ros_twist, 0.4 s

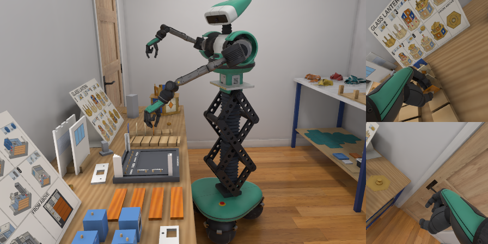R 399 -451 340, 0 0 -100, 99 -15 0, 19, tips 15 24 124, 15 71 125, 6 43 74, -10 40 66, -22 39 59. L 560 321 57, -1 0 -100, -98 18 1, 7, tips 15 -35 125, 24 -57 126, 7 -56 126, -10 -40 66, -21 -39 59. Base. Camera 822 1744 513, -27 -92 -30, -96 29 -2

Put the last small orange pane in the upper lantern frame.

right_twist: {linear: {x: 0.000, y: 0.000, z: 0.000}, angular: {x: 0.00, y: 0.00, z: 0.00}}
right_gripper: {position: 0.019}
right_thumb: {thumb_x: 0.000, thumb_y: 0.000, thumb_z: 0.000}
right_index: {index_x: 0.000, index_y: 0.000, index_z: 0.000}
right_middle: {middle_x: 0.000, middle_y: 0.000, middle_z: 0.000}
right_ring: {ring_x: 0.000, ring_y: 0.000, ring_z: 0.000}
right_little: {little_x: 0.000, little_y: 0.000, little_z: 0.000}
left_twist: {linear: {x: 0.001, y: 0.000, z: 0.022}, angular: {x: 0.00, y: 0.00, z: 0.00}}
left_gripper: {position: 0.000}
left_thumb: {thumb_x: 0.001, thumb_y: -0.020, thumb_z: -0.007}
left_index: {index_x: -0.003, index_y: 0.012, index_z: -0.005}
left_middle: {middle_x: -0.002, middle_y: 0.012, middle_z: -0.006}
left_ring: {ring_x: 0.000, ring_y: 0.000, ring_z: 0.000}
left_little: {little_x: 0.000, little_y: 0.000, little_z: -0.003}
cmd_vel: {linear: {x: 0.000, y: 0.000}, angular: {z: 0.000}}
